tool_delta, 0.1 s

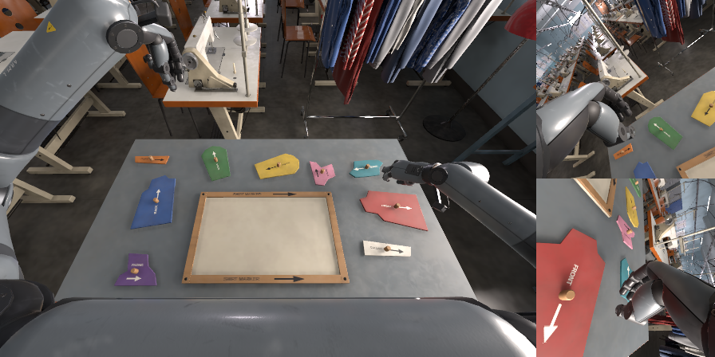R 458 609 407, 27 89 36, -85 4 53, 19, tips 17 29 123, 25 65 125, 6 65 125, -13 41 67. L -216 256 446, 0 100 0, 0 0 -100, 19, tips 17 -29 123, 25 -65 125, 6 -65 125, -13 -40 67. Base. Head 0 56. Camera 663, 0 83 56, 100 0 0

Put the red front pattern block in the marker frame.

R523475496502520500501t500500500i500500500m500501500r500500501 L500500500500500500501t500500500i500500500m500500500r500500500
